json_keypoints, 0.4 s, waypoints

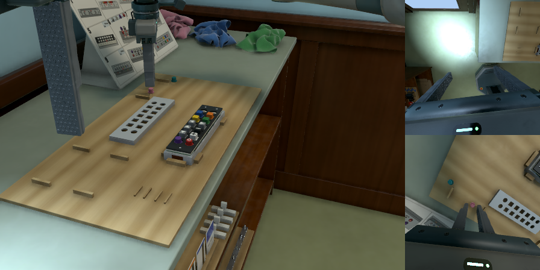R 687 -479 46, 0 0 -100, -26 97 0, 27. L 540 260 284, 0 0 -100, 0 -100 0, 128. Base. Camera 358 489 459, 16 -85 -50, -98 -19 1
{"right": {"points": [687.4, -479.2, 166.4, 693.1, -501.6, 46.3, 681.0, -456.2, 46.4]}, "left": {"points": [540.0, 259.7, 403.5, 539.8, 185.8, 283.4, 539.7, 333.8, 283.6]}, "base": [0.0, 0.0, 0.000]}

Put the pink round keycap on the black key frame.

{"right": {"points": [687.6, -479.2, 145.4, 693.5, -501.6, 25.3, 681.3, -456.2, 25.4]}, "left": {"points": [540.2, 259.8, 403.4, 540.0, 185.8, 283.4, 539.9, 333.8, 283.4]}, "base": [0.1, 0.1, 0.000]}
